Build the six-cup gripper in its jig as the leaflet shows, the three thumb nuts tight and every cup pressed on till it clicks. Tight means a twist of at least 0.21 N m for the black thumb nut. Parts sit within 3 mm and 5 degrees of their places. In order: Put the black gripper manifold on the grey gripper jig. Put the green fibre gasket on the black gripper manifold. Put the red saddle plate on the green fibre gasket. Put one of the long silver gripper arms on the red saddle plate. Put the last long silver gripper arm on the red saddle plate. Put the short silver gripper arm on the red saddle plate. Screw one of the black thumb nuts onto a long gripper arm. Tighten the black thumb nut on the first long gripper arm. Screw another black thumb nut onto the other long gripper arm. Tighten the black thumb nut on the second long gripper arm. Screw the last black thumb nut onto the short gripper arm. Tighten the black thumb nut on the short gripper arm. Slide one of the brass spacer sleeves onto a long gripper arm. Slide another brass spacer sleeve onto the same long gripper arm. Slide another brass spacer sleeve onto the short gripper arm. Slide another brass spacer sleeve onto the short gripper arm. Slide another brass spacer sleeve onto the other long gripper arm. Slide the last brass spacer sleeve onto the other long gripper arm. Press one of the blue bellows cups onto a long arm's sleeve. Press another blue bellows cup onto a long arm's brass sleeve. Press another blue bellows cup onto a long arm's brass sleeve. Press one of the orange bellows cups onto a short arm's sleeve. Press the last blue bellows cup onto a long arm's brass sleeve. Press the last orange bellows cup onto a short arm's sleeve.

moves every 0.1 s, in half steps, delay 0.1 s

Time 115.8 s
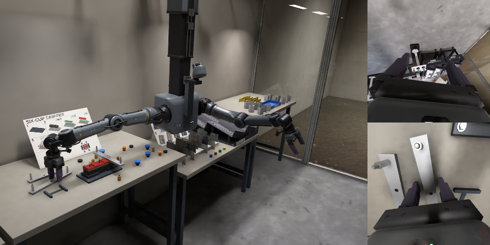C518 R338704592500600500591500458048e403639648 L694676672556583495560464571094e612655744

R500500500500500500460
hold
R500500500500500500468
hold
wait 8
R506474504502492499500
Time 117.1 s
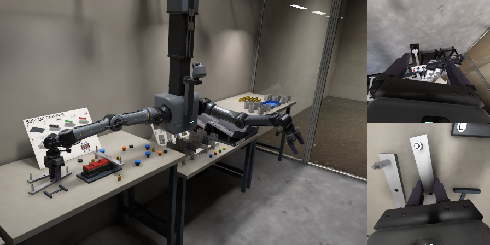C518 R338704592500600500591500458030e403639648 L694676672556583495560464571094e612655744

R515448508502482499500
R522442509501474497500
R529454513501470497500
R533466517503466496500
R533472517503464496500
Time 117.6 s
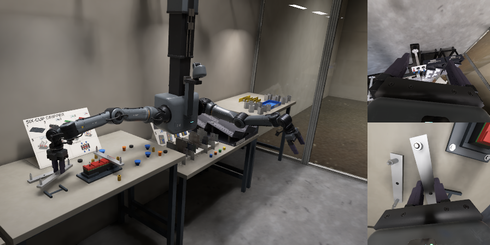C518 R343693594502600501598499478030e404629649 L694676672556583495560464571094e612655744

R531476518503466496500
R531478518503466496500
R531480518503466496500
R533480517501466497500
R532480515500466496500
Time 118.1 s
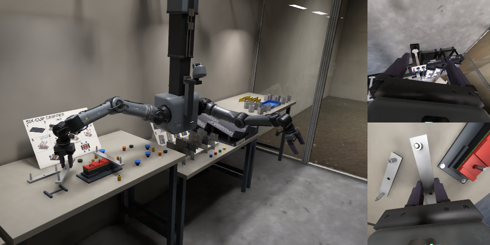C518 R353688600504600505599495511030e404615654 L694676672556583495560464571094e612655744

R530480516502466495500
R530480516502466495500
R532480515499466494500
R532482515499466494500
R531482518502468495500
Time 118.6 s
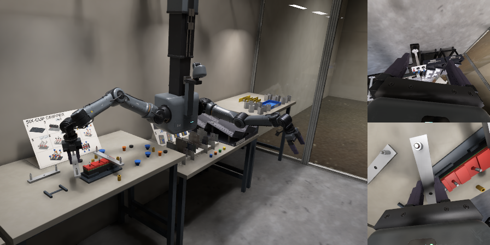C518 R362683604507600507590491544030e404604662 L694676672556583495560464571094e612655744

R533482517501468493500
R532482515501466493500
R529484514499466494500
R529488514499470494500
R524498513499476494500
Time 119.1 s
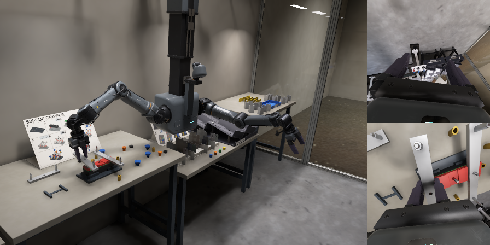C518 R370679609509599510570486570030e406595667 L694676672556583495560464571094e612655744

R518504509500480496500
R509504504
R503500501
R502498499499500498500
hold
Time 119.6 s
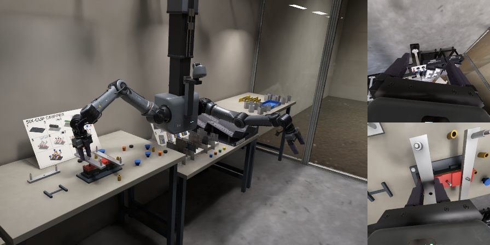C518 R374680611510599512561484577030e407593670 L694676672556583495560464571094e612655744

hold
R500502500
R500506500
R498510501
R498512501
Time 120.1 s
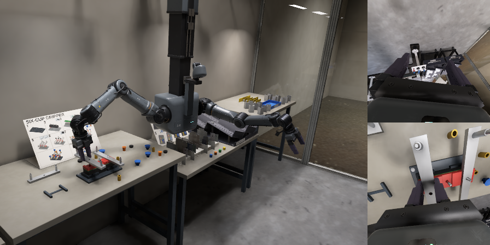C518 R374681611511599512561484577030e406593670 L694676672556583495560464571094e612655744

hold
R499500498
hold
hold
R500504500
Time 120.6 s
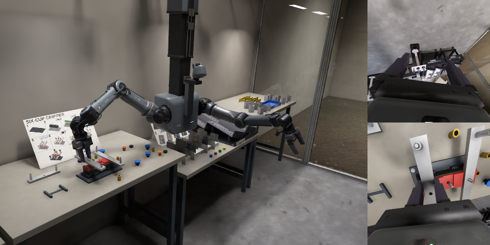C518 R374683611511599512561484577030e405594670 L694676672556583495560464571094e612655744

R499512498
R499512498
R497508499498500501500e501498502
R497506499491500509500
R499508498483500515500
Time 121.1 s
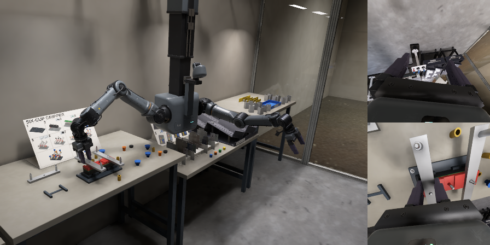C518 R374685611509599509561487578030e404594673 L694676672556583495560464571094e612656744

R499504498486502512500
hold
R499496498499500498500
hold
hold
